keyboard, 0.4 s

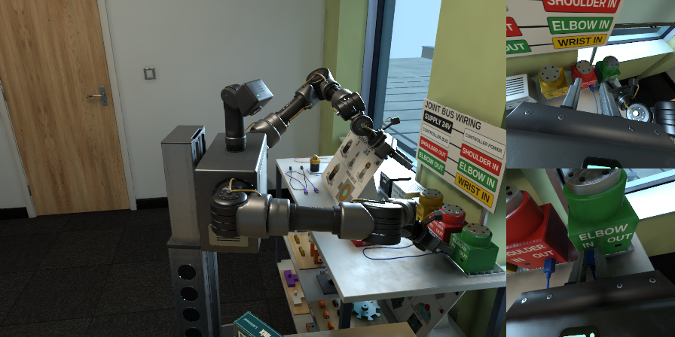R 627 745 1089, 83 54 10, 12 0 -99, 16. L 527 503 1247, 76 58 -29, -36 0 -93, 33. Base. Camera 1601, -1 38 93, 100 2 0

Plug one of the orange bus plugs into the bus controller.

R> a1 x9
